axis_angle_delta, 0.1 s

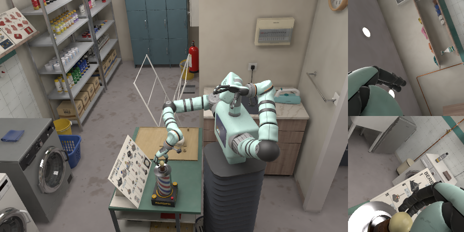R 438 34 1176, -1 -1 -100, 100 9 -1, 34, tips 13 16 105, 20 62 105, 6 62 106. L 156 260 1711, 81 54 -21, -58 69 -44, 81, tips 13 10 103, 18 -89 104, 3 -90 105. Base. Camera 511 1226 2340, -11 -81 -57, -98 17 -6

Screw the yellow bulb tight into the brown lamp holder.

right position: 0.0 -0.2 -0.1; rotation: 0.02 0.00 1.00 26.5; thumb: 0.0 0.1 0.0; index: 0.0 0.0 0.0; middle: 0.0 0.0 0.0
left position: 0.0 -0.2 0.0; rotation: 0.98 -0.08 0.18 0.2; thumb: 0.0 0.0 0.0; index: 0.0 0.0 0.0
base: 0.0 0.0 0.0
